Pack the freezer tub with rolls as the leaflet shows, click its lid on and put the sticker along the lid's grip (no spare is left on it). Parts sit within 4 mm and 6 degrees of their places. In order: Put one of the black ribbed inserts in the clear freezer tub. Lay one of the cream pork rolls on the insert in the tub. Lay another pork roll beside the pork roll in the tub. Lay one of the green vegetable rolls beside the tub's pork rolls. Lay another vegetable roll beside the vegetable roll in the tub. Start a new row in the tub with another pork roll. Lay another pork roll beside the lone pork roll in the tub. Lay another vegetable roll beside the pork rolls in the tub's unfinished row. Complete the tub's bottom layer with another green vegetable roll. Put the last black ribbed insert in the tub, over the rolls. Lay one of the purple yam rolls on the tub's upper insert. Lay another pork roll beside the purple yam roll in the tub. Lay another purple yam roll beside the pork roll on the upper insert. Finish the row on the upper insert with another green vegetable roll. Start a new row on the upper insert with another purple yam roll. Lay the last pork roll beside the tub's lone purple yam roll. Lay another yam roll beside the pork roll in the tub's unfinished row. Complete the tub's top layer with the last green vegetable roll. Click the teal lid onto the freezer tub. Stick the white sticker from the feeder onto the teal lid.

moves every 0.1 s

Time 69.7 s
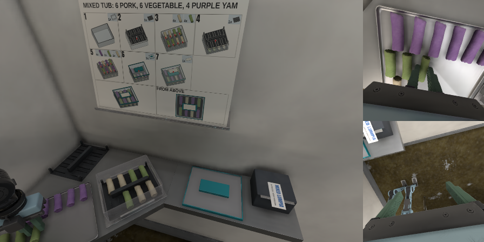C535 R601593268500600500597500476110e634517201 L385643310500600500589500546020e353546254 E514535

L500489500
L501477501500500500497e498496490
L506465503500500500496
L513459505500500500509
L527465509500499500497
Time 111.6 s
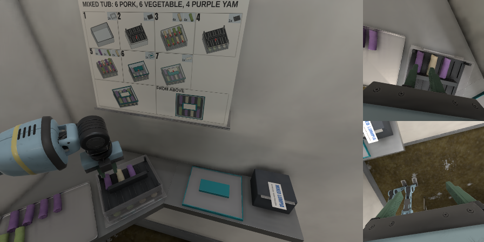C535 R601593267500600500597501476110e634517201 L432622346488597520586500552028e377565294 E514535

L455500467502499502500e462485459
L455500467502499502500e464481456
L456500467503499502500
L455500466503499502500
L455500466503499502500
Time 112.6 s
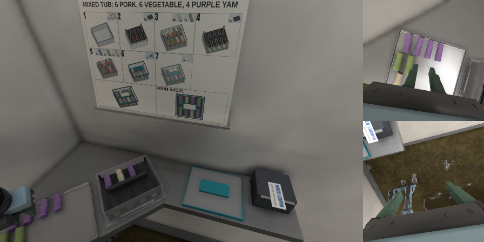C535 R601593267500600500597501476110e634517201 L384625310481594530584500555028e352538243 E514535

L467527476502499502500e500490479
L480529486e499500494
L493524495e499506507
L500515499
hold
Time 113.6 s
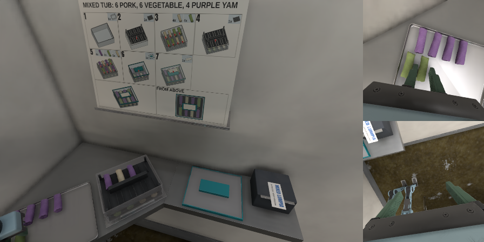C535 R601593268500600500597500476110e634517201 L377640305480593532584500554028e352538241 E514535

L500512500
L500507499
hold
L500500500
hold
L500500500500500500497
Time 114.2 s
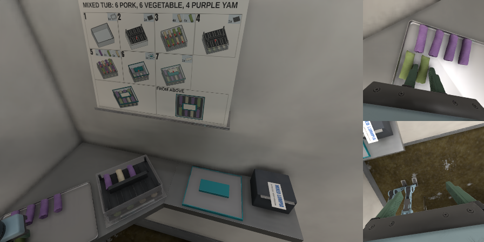C535 R601593268500600500597500476110e634517201 L377643305480593532584500554028e352540243 E514535

L500500500500500500496
hold
L500500500500500500497
hold
L500500500500500500497
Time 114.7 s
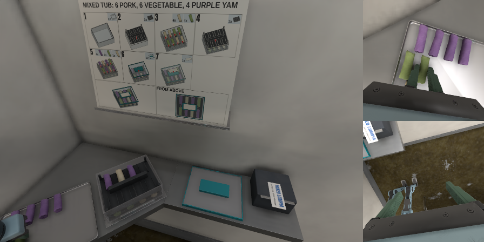C535 R601593268500600500597500476110e634517201 L377643305480593532584500554021e352540243 E514535

hold
hold
L500498500
L500487500
L501474501500500500497
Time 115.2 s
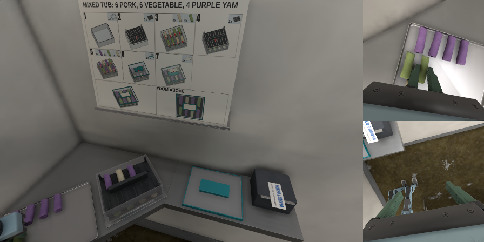C535 R601593268500600500597500476110e634517201 L377639305480593532584500554020e352539242 E514535

L507463505500500500496
L516458512500500500509
L528466521500501500497
L538478528500501500496
L544490532500501500509
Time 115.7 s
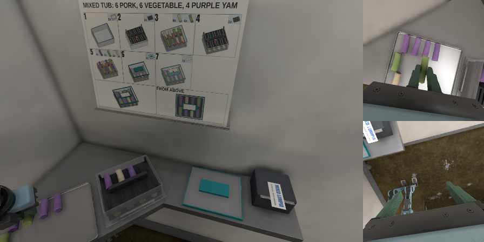C535 R601593268500600500597500476110e634517201 L390622315480593532584500554018e352539244 E514535

L546495534
L546498534500501501509
L546500533
L546500533
L546500533e527527550
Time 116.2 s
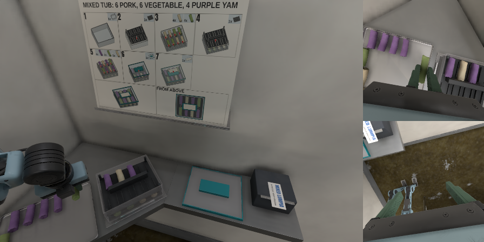C535 R601593268500600500597500476110e634517201 L415621333480593532585500553018e360557272 E514535

L546500533500501500500
L545500533
L546500533501501500500
L546500533501501500500
L546500533e542510535
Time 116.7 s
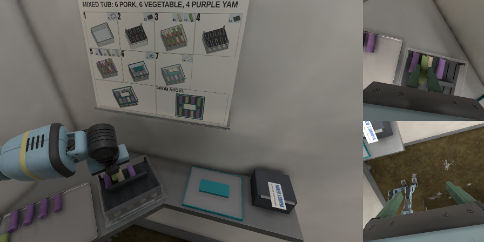C535 R601593267500600500597500476110e634517201 L440621350480593532586501552018e380568295 E514535

L545501533
L544502532501501500500
L540506528
L525517518
L511526508500501499500
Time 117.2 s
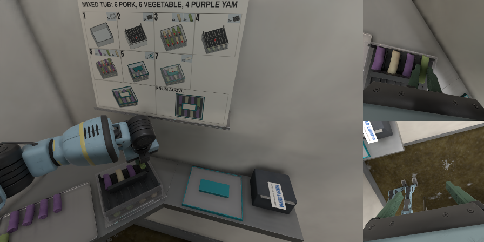C535 R601593267500600500597500476110e634517201 L458626364480593532586501551018e401573308 E514535

L501526501
L499519500
L499511500e500501500
hold
hold
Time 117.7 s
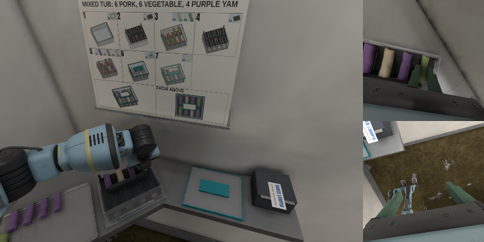C535 R601593267500600500597500476110e634517201 L459633364481593532586500550018e402575308 E514535

hold
L500500499
hold
L500500500500500500510
hold
hold
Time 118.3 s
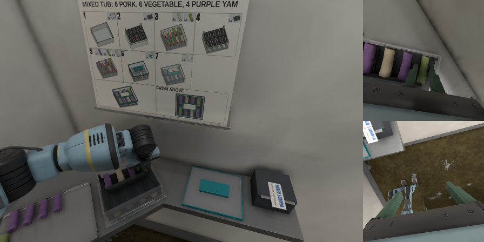C535 R601593267500600500597500476110e634517201 L459633364481593532586500550028e402575308 E514535

hold
L500493500
L500481500
L491474496499500500500
L475476489497499498500
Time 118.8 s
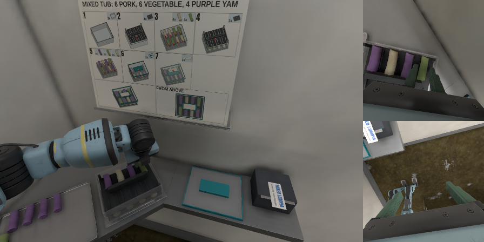C535 R601593267500600500597500476110e634517201 L457626363481593532586500550028e400573308 E514535

L461484483495499497500
L453493479493499496500
L451499478493499496500
L450501477493499496500e459486469
L450500477493499496500e461483467
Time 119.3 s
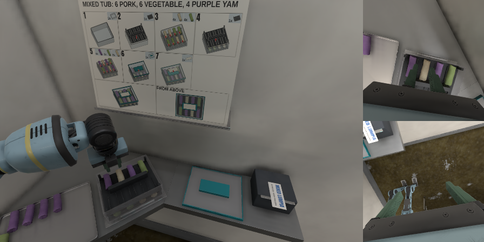C535 R601593267500600500597501476110e634517201 L433622352487597521586500552028e378567295 E514535

L449500477493499496500e465482466
L450501477493499496500
L449501478493499496500
L451503478494499496500
L451506478494499497500
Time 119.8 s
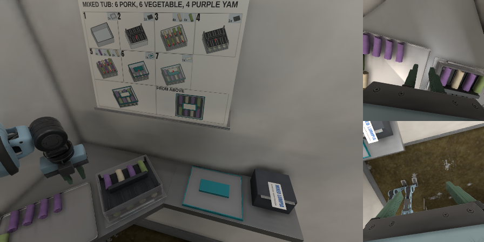C535 R601593267500600500597501476110e634517201 L406623340495599510585499553028e362558275 E514535

L454514479493499497500
L460525482493499496500
L472530487495499497500
L487528494
L498520498
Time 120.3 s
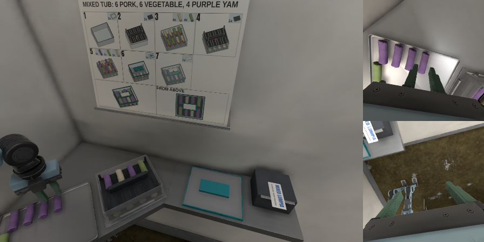C535 R601593267500600500597500476110e634517201 L388635332500600500584500554028e357554266 E514535

hold
L500502500500500500500
hold
L500500500
L500503500
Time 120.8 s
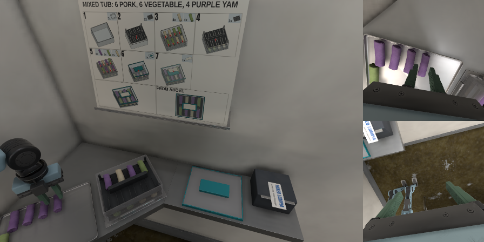C535 R601593267500600500597500476110e634517201 L388637332500600500584500554028e358555267 E514535

L500509501
L500513501
L500514501
L500510500
hold
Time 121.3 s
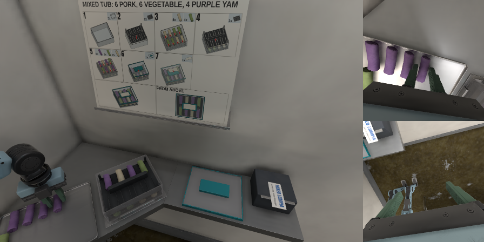C535 R601593267500600500597500476110e634517201 L388643332500600500584500554028e358557268 E514535

L500501500
L500500500
hold
L500500500500500500497
L500500500
hold
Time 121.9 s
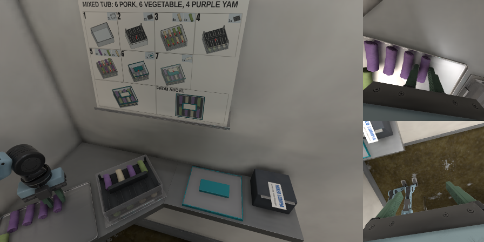C535 R601593267500600500597500476110e634517201 L388643332500600500584500554025e358557268 E514535

L500500500500500500497
hold
L500500500500500500497
hold
hold
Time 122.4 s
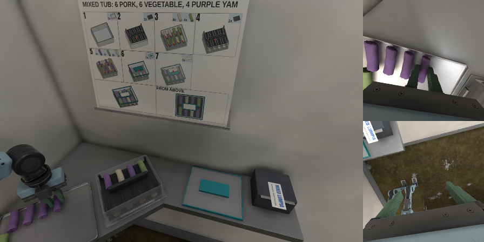C535 R601593267500600500597500476110e634517201 L388643332500600500584500554021e358557268 E514535

L500493500
L500482500
L504469501500500500497
L510460502500500500496
L522461504500500500509
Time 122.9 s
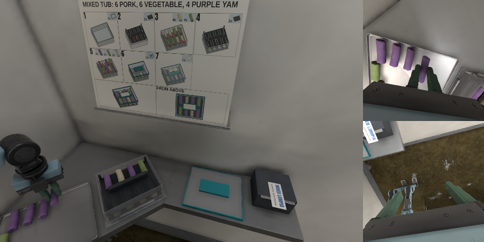C535 R601593267500600500597500476110e634517201 L390631333500600501584500554019e357554267 E514535

L537471506499501500509
L548483508
L552491509500501500500e516514529
L553496508e519513531
L552498508500501500500e523514533
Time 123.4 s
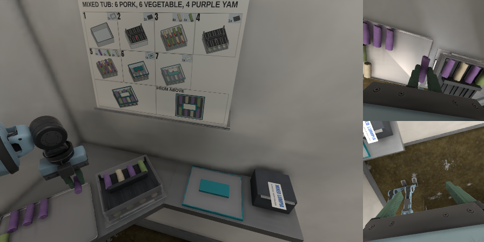C535 R601593267500600500597500476110e634517201 L415622337500600500585500553019e364560279 E514535

L553500508e526515533
L553500508500501500500
L554500508
L552500508501501500500
L553500508
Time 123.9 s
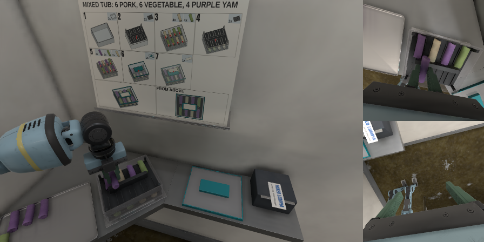C535 R601593267500600500597500476110e634517201 L443622341499600500585501552019e381568297 E514535

L552501508500501499500
L551502508e540506525
L547505507500501500500
L535512505
L516523503
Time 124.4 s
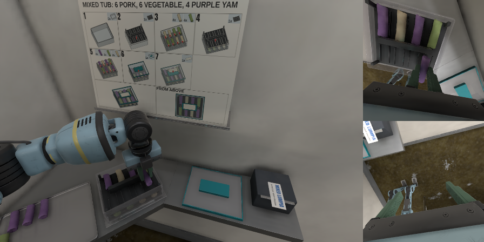C535 R601593267500600500597500476110e634517201 L468624345499600500586501551019e401572308 E514535

L504527501
L500522500
L500513499
L500505500
hold
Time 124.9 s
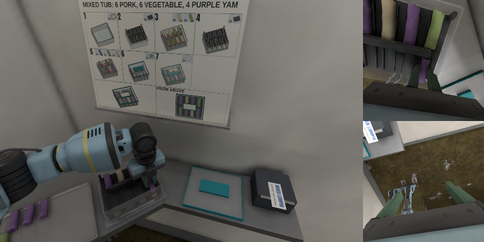C535 R601593267500600500597500476110e634517201 L469634345500600500586500551019e402577308 E514535

hold
hold
L500500500500500500510
hold
hold
hold
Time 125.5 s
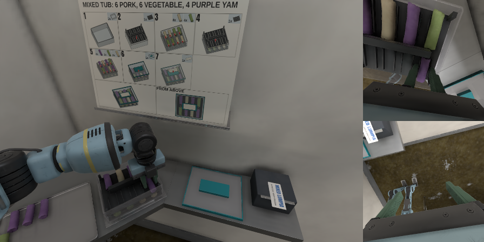C535 R601593267500600500597500476110e634517201 L469634345500600500586500551029e402577308 E514535

L500494500
L500483500
L493474496
L481472488
L469479480500501500500
